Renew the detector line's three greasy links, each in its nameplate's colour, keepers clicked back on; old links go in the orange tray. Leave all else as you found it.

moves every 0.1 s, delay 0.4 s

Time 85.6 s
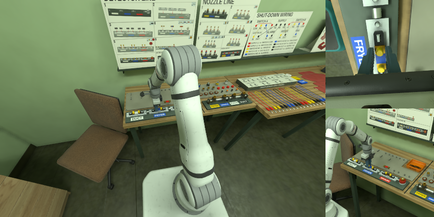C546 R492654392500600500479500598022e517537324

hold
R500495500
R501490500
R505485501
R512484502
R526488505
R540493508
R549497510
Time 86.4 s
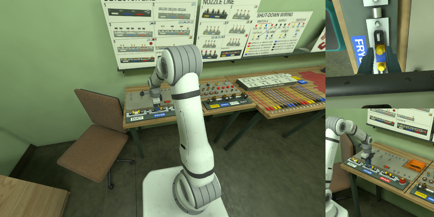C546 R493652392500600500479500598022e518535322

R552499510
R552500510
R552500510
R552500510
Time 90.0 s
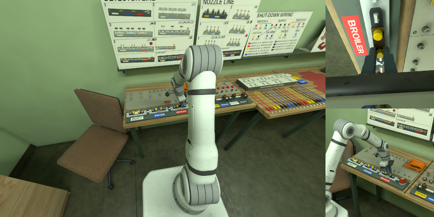C546 R543654403525597505479500598013e533537328

R500497500498500510500
R500499500499500504500
hold
hold
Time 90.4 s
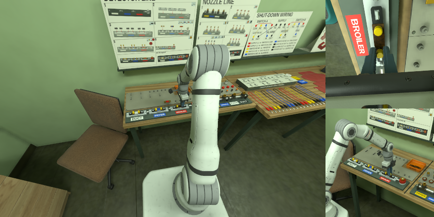C546 R543652403504600501479500598013e539537328

hold
hold
hold
hold
hold
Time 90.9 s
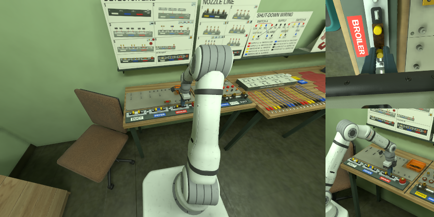C546 R543652403500600500479500598013e540537328

R499497502
R499494507
R497495517
R496498528
R494502541
R493504550
R492508553
R492513550
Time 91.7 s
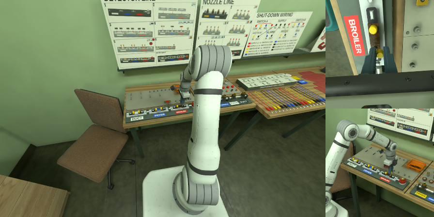C546 R542650408500600500479500598013e540540332

R494517537
R497519523
R499515510
R499512503
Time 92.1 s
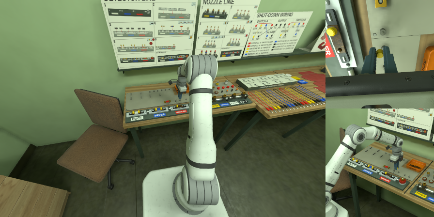C546 R539653428500600499480501598013e538555347

R499508500
R500505500501500500510
R501502500500500500509
hold
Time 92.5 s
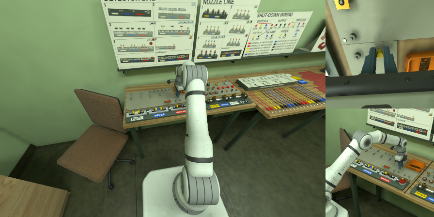C546 R537660437500600499479501598013e538563352

hold
hold
hold
R500496500
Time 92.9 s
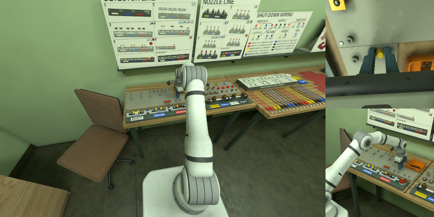C546 R537662437500600500479500598022e538563353

R500491500
R500484498
R499479493
R498476480
R497476467
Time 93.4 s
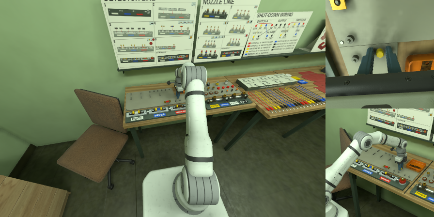C546 R537660437500600499479501598022e538563352

R496481456
R496489451
R496495449
R496498451
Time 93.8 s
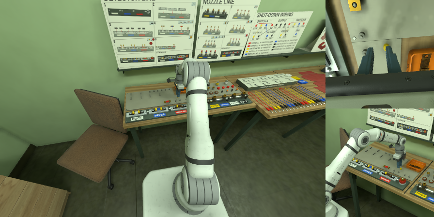C546 R537651429500600500479500598022e537553345

R497502460
R498505472
R499504486
R499501495
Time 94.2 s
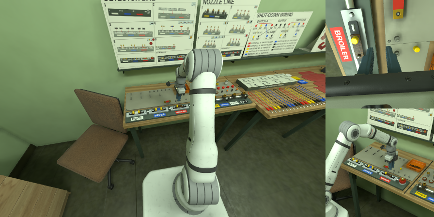C546 R535648408500600500479500598022e537538330

hold
hold
R500506500
R499512500
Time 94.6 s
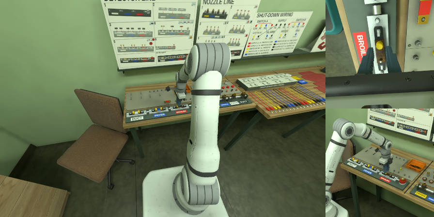C546 R535649401500600500479500598022e536535326

R499513500
R500509500
R500505499
R500504500
hold
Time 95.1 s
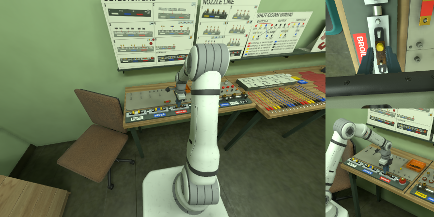C546 R534652401500600500479501598022e536537328

hold
R500500500500500500478
hold
hold
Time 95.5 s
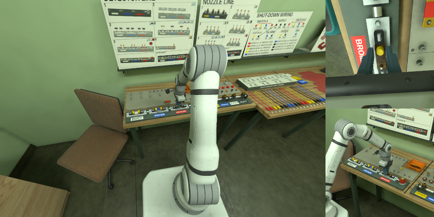C546 R534655401500600500479501598022e536537329

hold
R500500499
hold
hold
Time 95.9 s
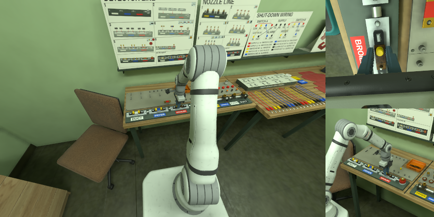C546 R534655401500600500479501598019e536537329

hold
R500500500499500507500
R500500500497500514500
R501500500497500518500
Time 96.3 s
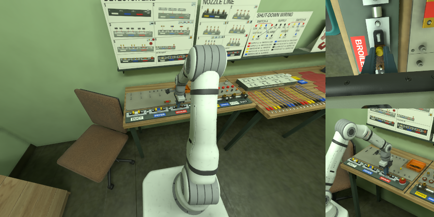C546 R534655401500600500479500598013e536537328

R501501500497500517500
R501500500498500511500
R500499500499500503500
R500498500501500493500
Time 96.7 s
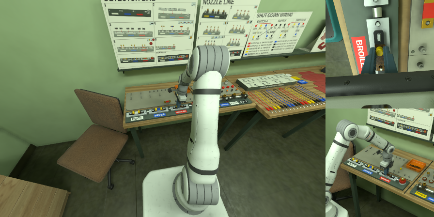C546 R534654401484599496479500598013e541538330

R500497500503500486500
R499495499504500483500
R500494500504500484500
R500496500502500489500
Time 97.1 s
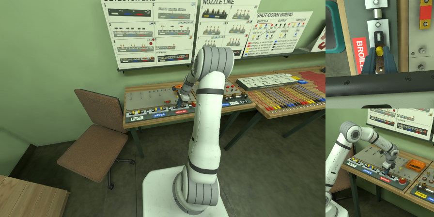C546 R534654401478598495480500598013e542539330

R500498500
hold
hold
R499497503
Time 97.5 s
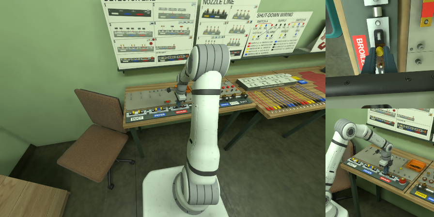C546 R534652401499600500479500598013e537536327

R498494507
R496495515
R493498525
R490502538
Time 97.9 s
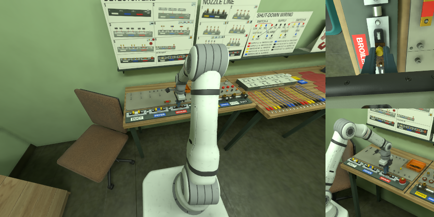C546 R534652401500600500479500598013e536536327

R487504547
R487509549
R488514545
R491518532
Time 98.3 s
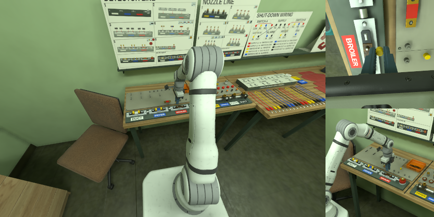C546 R531651412500600500479501598013e535541334

R495518519
R498514509
R500511503
R500508500
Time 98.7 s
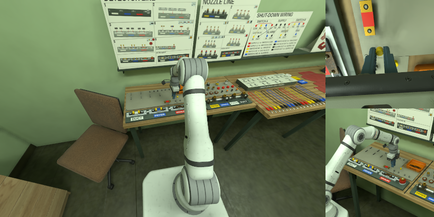C546 R526656429500600499479501598013e532555347

R500505500500500500510
R500502500500500500509
hold
hold
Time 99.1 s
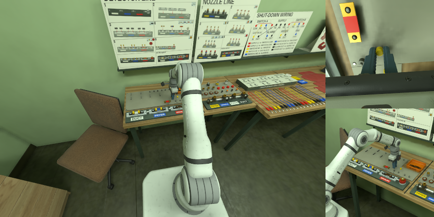C546 R526661432500600500479500598013e532559350

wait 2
R500496499
R501490498500500500507
R502480495
R505474488
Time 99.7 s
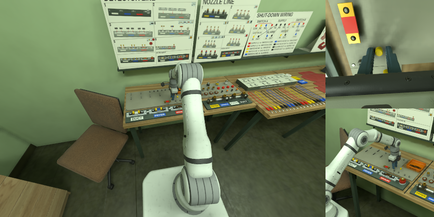C546 R526662432500600500479500598022e532559350

R511474473
R518479458
R521486449
R522494449
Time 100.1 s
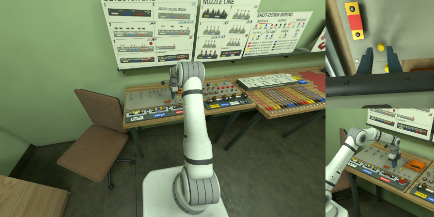C546 R527655430500600500479500598029e532554346

R518500457
R513504468
R507504483
R503501494
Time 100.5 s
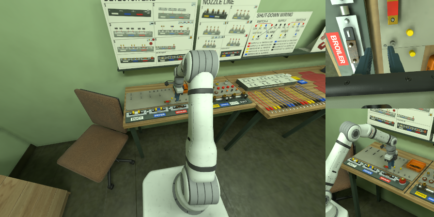C546 R535649410500600501479499598029e537540332

hold
R500500500
R500501500
R499507499500501500500
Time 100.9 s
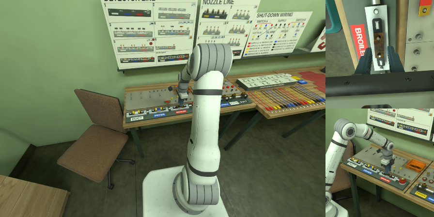C546 R539650402500600500479500598029e538536326

R499513499500502500500
R500514499500502500500
R500511499500502500500
R500507499500502500500
R500505500500502500500
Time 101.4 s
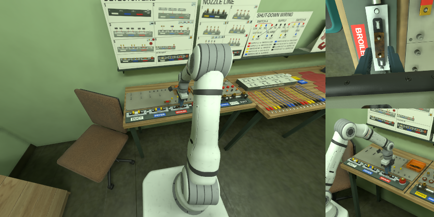C546 R539651401500600500480500598029e538537328

R500503500500502500500
hold
R500499500
R500499500500500500471
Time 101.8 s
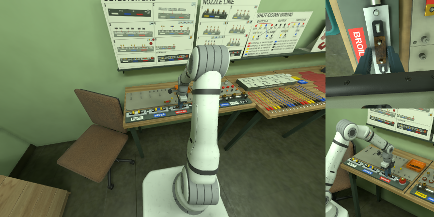C546 R539656401500600500483500599029e538538329

hold
hold
hold
R500500500
hold
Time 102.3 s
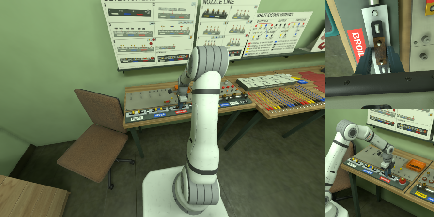C546 R539656401500600500485500599029e538538329

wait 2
R500496500
R500491501
R501485505502499500500
R503482512504499501500
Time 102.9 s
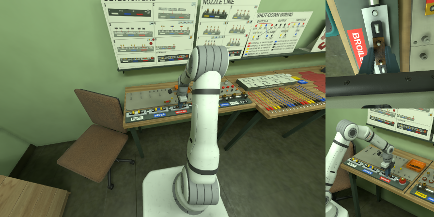C546 R539656401500600500485500599019e538538329

R506485528505500501500
R509491542505500501500
R511497550504499501500
R512499552505499501500
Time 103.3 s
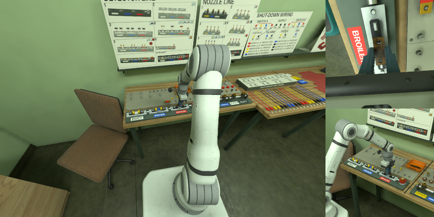C546 R539651404500600503484497599019e539536327

R512499552505499500500
R512500553505499500500
R512500553506499501500
R512500552506500501500
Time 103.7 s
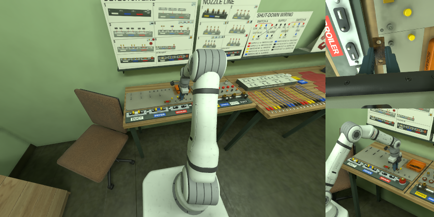C546 R543648423498600509483491598019e541544337

R511499552505499501500
R510500550505499501500
R509503541506500501500
R507505529506500500500
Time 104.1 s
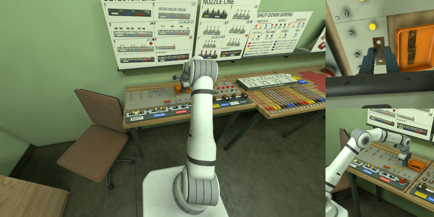C546 R548648446497599516482484597019e544558349

R503503515
R501501505
hold
hold
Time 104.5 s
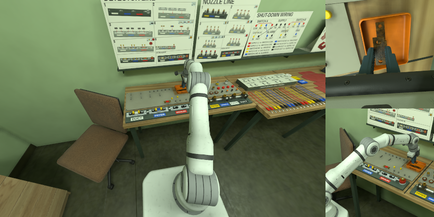C546 R552650463495597522482477596019e546575359

R500509499
R500518499
R500521499
R500517499
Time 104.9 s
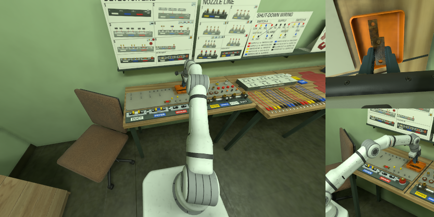C546 R552650465496597523482476595019e546576360

R500512499
R500508500
R500505500499500500500
R500504500499500500510
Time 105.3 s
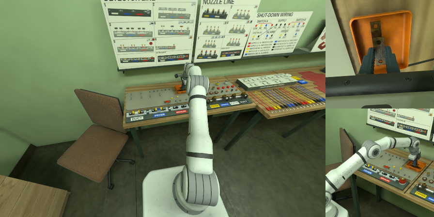C546 R552658464496597523482476595019e546578360

R500502500500500500506
hold
hold
hold
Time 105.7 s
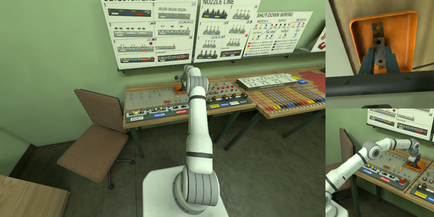C546 R552661464496597522482477596021e546580361

hold
R500496499
R500491499
R500483499498499500500
R498479496496499499506
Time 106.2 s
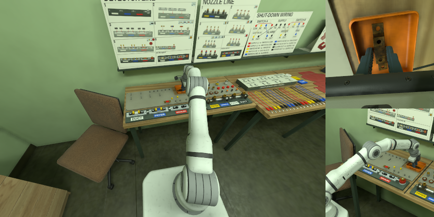C546 R552661464496597523482477596025e546580361

R489480486495500499500
R479483475495500499500
R472489467496500499500
R468496462496500499500
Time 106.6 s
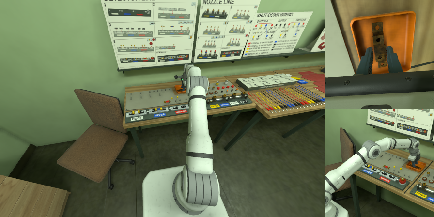C546 R552656464496598521481479596025e546579361

R466499460495500500500
R466499460495499500500
R466499460495499499500
R466500460495500499500
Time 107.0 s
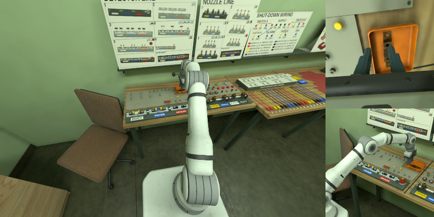C546 R543650453497599515481485597031e540564353

R466500460495500499500
R468501462495500500500
R474504469495499500500
R482507478495499499500
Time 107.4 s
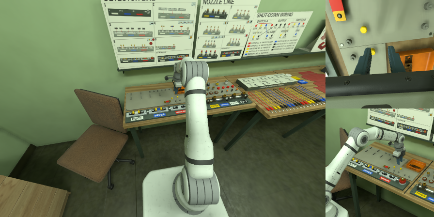C546 R528650436499600508480491598031e533552344

R491506489
hold
hold
hold
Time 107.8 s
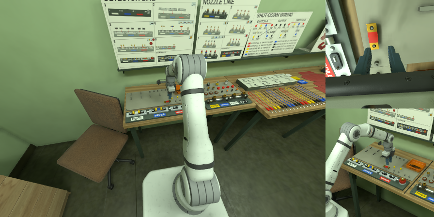C546 R516651421500600502479498598031e527547339

hold
hold
R499508500
R499516501
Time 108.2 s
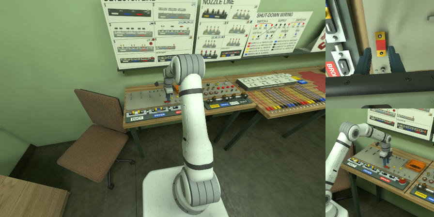C546 R515652419500600500479500598031e527547339

R499518501
R500513500
R500508500
R500505500
hold
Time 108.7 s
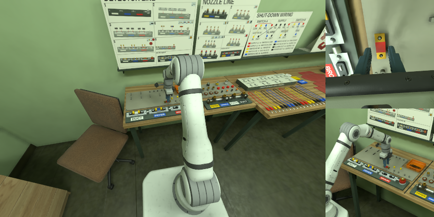C546 R515657419500600500479500598031e527549341

hold
R500500500500501500469
R500500500
hold
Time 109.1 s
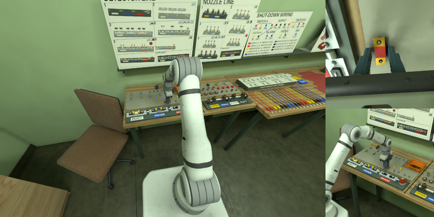C546 R515660420500600500479500598031e526551342

hold
hold
hold
hold
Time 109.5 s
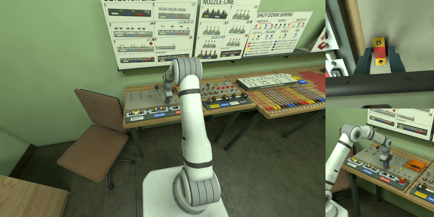C546 R515660420500600500480500598026e526551342

hold
R500495500
R501490499
R505484496
R511480491
R523480482
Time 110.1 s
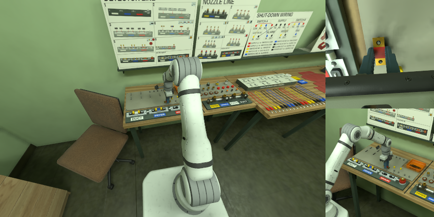C546 R515660420500600500480500598019e526550342

R534484473
R540490469500501500500
R541496469
R533502475
